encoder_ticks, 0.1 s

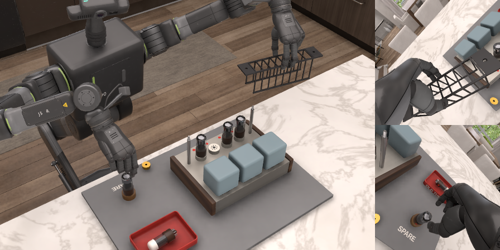R joints 127 54 -91 117 82 -83 60, 478 -193 133, 1 0 -100, 100 7 1, 25, tips 15 19 125, 15 75 126, 7 43 74, -10 40 66, -21 39 59. L joints 136 55 -88 76 100 -90 7, 531 344 277, 0 0 -100, -95 30 0, 48, tips 15 -15 124, 24 -78 126, 7 -78 125, -10 -43 56, -22 -42 51. Torso joints 198. Base. Camera 1252 -612 1076, -57 47 -67, 64 77 -1
3488,2664,1009,3384,2985,1107,2736,25,15,19,125,15,75,126,7,43,74,-10,40,66,-21,39,59,3597,2672,1042,2911,3190,1024,2128,48,15,-15,124,24,-78,126,7,-78,125,-10,-43,56,-22,-42,51,198,0,0,2048

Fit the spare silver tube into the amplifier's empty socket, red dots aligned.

3480,2668,1007,3395,2980,1110,2743,25,15,19,125,15,75,126,7,43,74,-10,41,65,-21,39,59,3598,2671,1043,2909,3189,1023,2128,33,17,-45,116,23,-62,122,6,-64,122,-10,-42,56,-21,-42,51,198,0,0,2048
